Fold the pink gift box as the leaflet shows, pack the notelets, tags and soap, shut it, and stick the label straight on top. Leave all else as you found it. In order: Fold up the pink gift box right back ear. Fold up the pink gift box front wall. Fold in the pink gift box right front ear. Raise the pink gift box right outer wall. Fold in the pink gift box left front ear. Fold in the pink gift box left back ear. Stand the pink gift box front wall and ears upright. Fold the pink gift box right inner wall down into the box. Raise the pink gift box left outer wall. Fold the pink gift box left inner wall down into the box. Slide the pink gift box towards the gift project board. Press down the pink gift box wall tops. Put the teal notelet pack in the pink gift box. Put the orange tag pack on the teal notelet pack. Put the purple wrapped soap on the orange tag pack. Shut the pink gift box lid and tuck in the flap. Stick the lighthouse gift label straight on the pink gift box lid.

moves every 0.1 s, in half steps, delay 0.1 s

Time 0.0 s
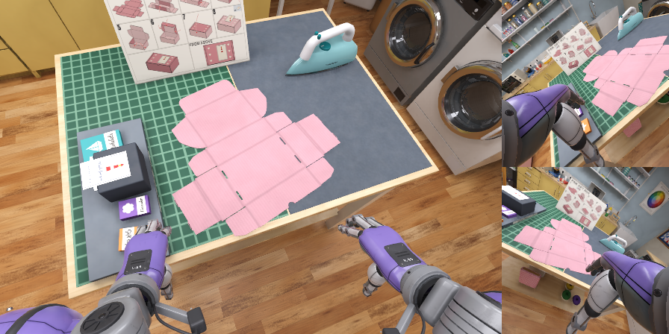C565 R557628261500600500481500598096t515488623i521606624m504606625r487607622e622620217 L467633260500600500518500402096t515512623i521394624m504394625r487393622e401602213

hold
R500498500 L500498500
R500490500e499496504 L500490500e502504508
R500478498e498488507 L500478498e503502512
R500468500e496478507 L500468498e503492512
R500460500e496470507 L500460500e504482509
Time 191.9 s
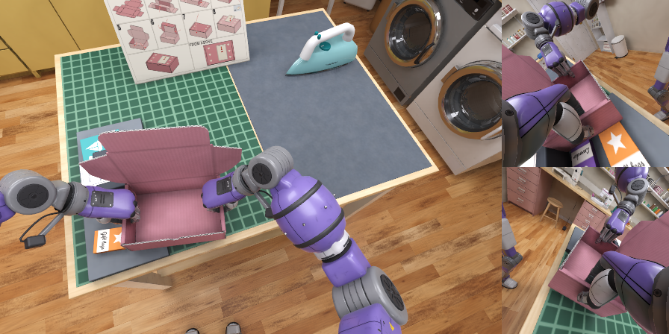C565 R490661294500600500400500491000t516536624i517554625m507545563r490543556e557625242 L436661287500600500401500484000t516466624i517447623m507455563r490457556e368581237

R500496502 L500498502
Re504510507 L497496503e491502502
R498496501e507522512 L497496503e484510504
Re508534517 Le480516505
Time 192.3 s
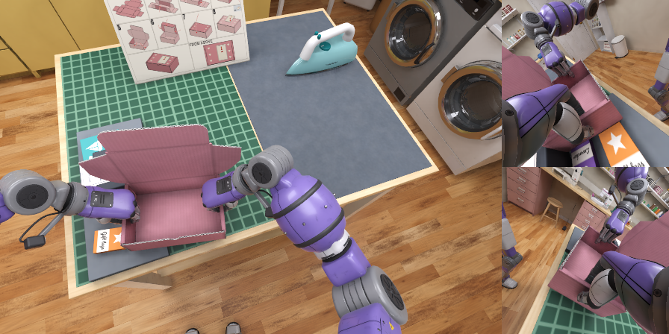C565 R490661294500600500400500491000t516536624i517554625m507545563r490543556e558627243 L436661287500600500401500484000t516466624i517447623m507455563r490457556e367582237

Re509534521 Le480518505
Re509536521 Le481520503
R500496502e507536522 Le483524502
R500498502e505534520 L497498503e485522502
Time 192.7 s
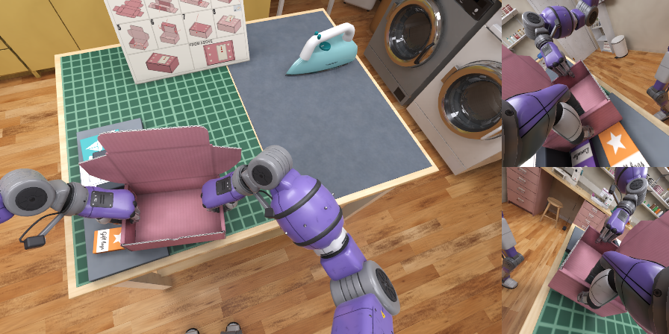C565 R490662294500600500400500491000t516536624i517554625m507545563r490543556e560635247 L436661287500600500401500484000t516466624i517448623m507455563r490457556e363586238

Re504528517 Le489520501
R498500501 L500500502
R498500501e500510506 Le496510501
hold
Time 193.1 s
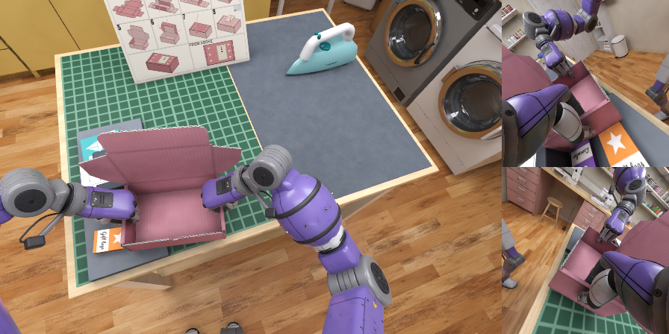C565 R490661294500600500400500491000t516536624i517554625m507545563r490543556e560639250 L436661287500600500401500484000t516466624i517448623m507455563r490457556e361589238

hold
hold
hold
hold
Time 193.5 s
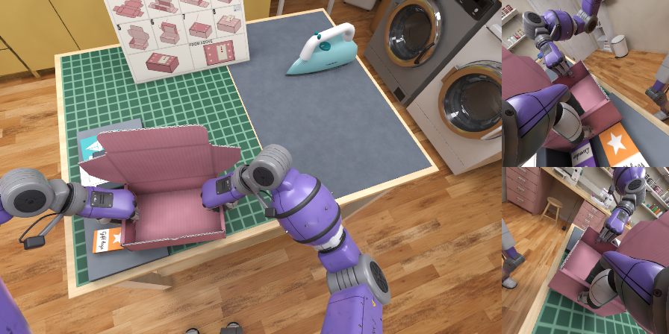C565 R490661294500600500400500491000t515536624i517554625m507545563r490543556e560639250 L436661287500600500401500484000t516466624i517448623m507455563r490457556e361590238

R520504511500502500500 L520504520500504500500
R542506521500506500500 L540506537500506500500
R555508527498508500500 L553504549500508500500
R555508529498508499500 L554502553501508498500t500476490
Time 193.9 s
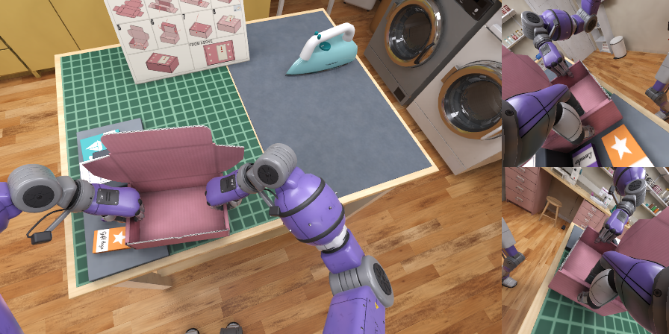C565 R495662297500600500400500494000t515536624i516554625m507545563r490543556e564638248 L441662290500600499401500487000t520467624i517448623m507455563r490457556e366591245

R553506528500508500500 L551504557502508499500t497475490
R551506528500508500500 L551506552502506500500
R553506528500508500500 L552504553502506500500
R553506526500508500500 L553506543500508500500
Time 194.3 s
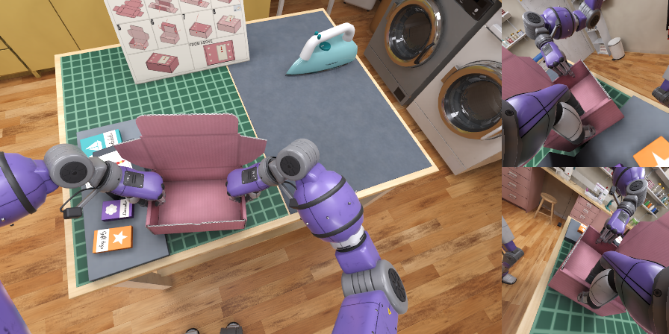C565 R506663303500600499400500500000t515536624i516554625m507545563r490543556e568636247 L452663301500600499400500493000t519466624i517448623m507455563r490457556e377593256

R553506526500508498500 L553504543502508499500
R551506526500508500500 L552504540502508499500t499476491i505522488
R551504526500508500500t505528487 L549504542500506500500
R547506525500506500500 L548508539500506500500
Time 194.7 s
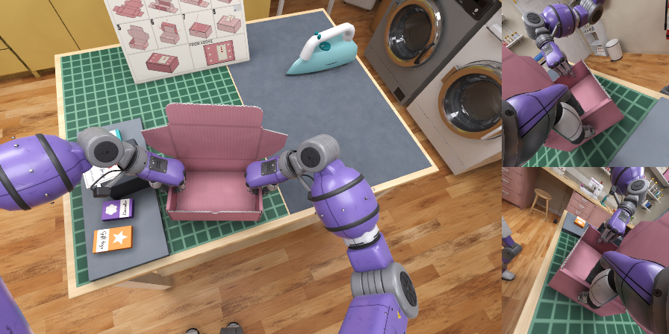C565 R517664308500600499400500506000t515536624i516554625m507545563r490543556e571633246 L463664309500600500400500499000t518467624i517448623m507455563r490457556e390596264

R531514516500504498500 L530514526
R513522505 L512522509
R500522498 L500522500t498476490
R498516500 L498516500
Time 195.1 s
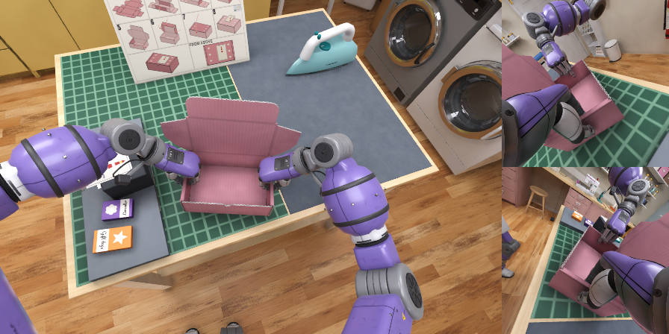C565 R523667311500600499400500508000t516536624i516554625m507545563r490543556e571633245 L468667314500600499400500501000t518466624i517448623m507455563r490457556e396600266

hold
R500510500
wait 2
Rt502515495i502486494 L500502500500502500500t498488496i502512494
Rt500499500i500499500 Lt500501500i500501500
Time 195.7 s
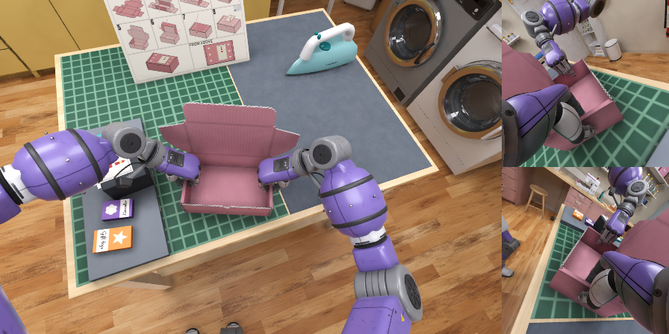C565 R523668311500600500400500508000t516536624i516554625m507545563r490543556e571633245 L468669314500600500400500501000t518466624i517448623m507455563r490457556e396600266

Ri500501500 Li500499500
Rt500499500i500501500 Lt500501500i500499500
Rt500498500i500501500 Lt500501500i500498500
Rt500498500i500502500 Lt500502500i500498500
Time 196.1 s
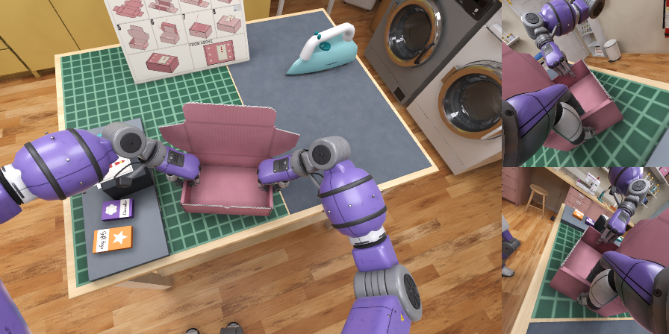C565 R523669311500600500400500508002t515534624i516557626m507545562r490543556e571634245 L468669314500600500400500502004t518469624i517446624m507455563r490457556e396600266

Rt500492500i499510500m500500504r500498504 Lt499508500i499488501m500502504r500501504
Rt500488500i499517499m500498508r500499505 Lt498513500i499480501m500501505r500502506
Rt500484500i499519499m500499508r500499505 Lt498516500i499478501m499501511r500503507
Rt500483500i500518500m499499512r500499506 Lt498515500i499481501m499500511r500501505
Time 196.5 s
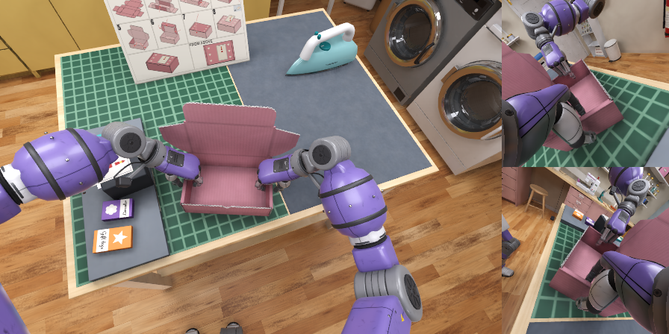C565 R523668311500600500400500508017t515525624i515569625m507544565r490542560e571633245 L468668314500600500400500502020t517478624i516431625m507456565r490459561e396600266

R500508500t500487500i500512500m499500511 L500506502r500500504
Rm499502511r500499504 Lm500499509r500500502
Rm500503511 Lm500499509
Rm500503512 Lm500498510
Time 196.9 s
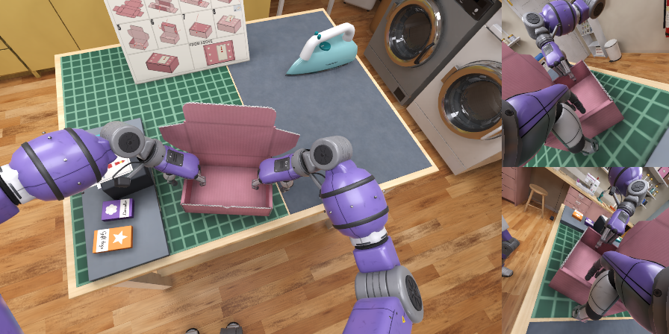C565 R523667311500600501400500508038t515510624i515584625m506542571r490540566e571633245 L468667314501600501400501502038t515490624i515416626m506458570r490460566e396600266

L500512500498500501500m499497511
Rm499504510
Rm499505510 Lm499496511
Lm500495511
Rm499505510 L504514501r500500501
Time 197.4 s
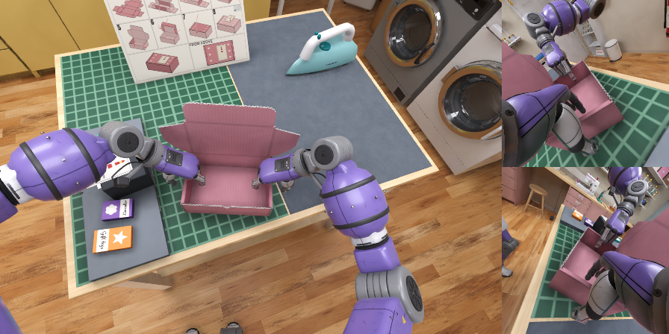C565 R523667311500600501400500509039t515509624i515584625m506542573r490540566e572633245 L467667314501600501400501501038t515491624i515416626m506459572r490460566e395599266

Lm500494511e503534495
Rm499505509 Le503556488
Rm500505509 Lm499497507e505564487
Rm500505509 Lm500501502e506556485
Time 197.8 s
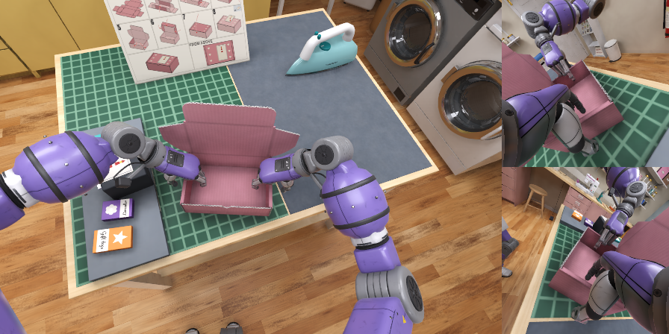C565 R523667311500600501400499508039t515509624i515584625m505543574r490540566e572633245 L468668313500600500400500502041t515491624i515416626m506453582r490460566e396608264

Lm500502500e510556484
Lm500502497e515556483
Lm500503498e519556482
Lm500501496e523556483
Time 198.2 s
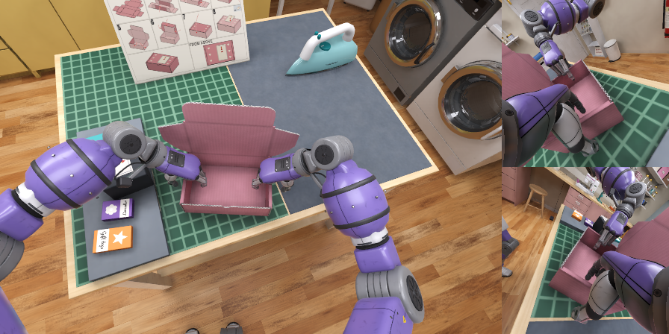C565 R523667311500600501400499508040t515509624i515584625m506544574r490540566e572633245 L468668314500600500400500502041t515491624i515416626m506454582r490460566e397617261

Rm500503508 Lm500502498e527554482
Lm500502497e534552482
Rm500502508 L501502502m500501497e537548483
Rm500502508 Lm500501497e542546482
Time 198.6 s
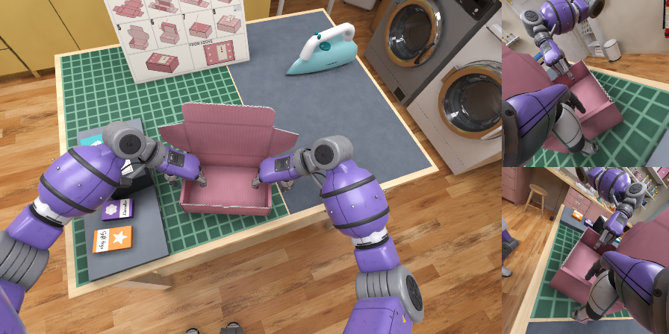C565 R523667311500600501400499508040t515509624i515584625m506544574r490540566e572633245 L468668314500600500400500501040t515491624i515416626m506456578r490460566e405630257

R498514500 L500498502m500500497e534532488
R498506500m500502508 L500492502m500500497
R498494500 L500480502
R496478499m500501506 L501466502m500501498
